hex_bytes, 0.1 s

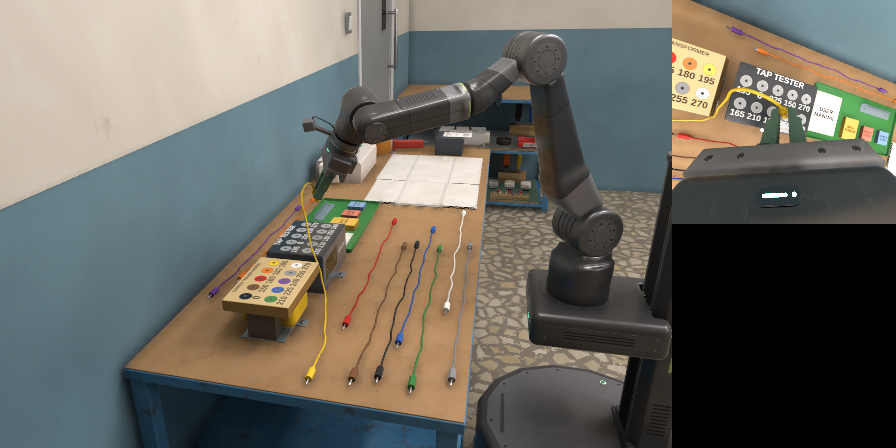R -52 420 1228, -45 88 19, -7 -24 97, 11. Base. Camera 628, -1 38 93, 100 3 0

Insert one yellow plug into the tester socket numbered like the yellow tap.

87877483382289C93BFF3800800800
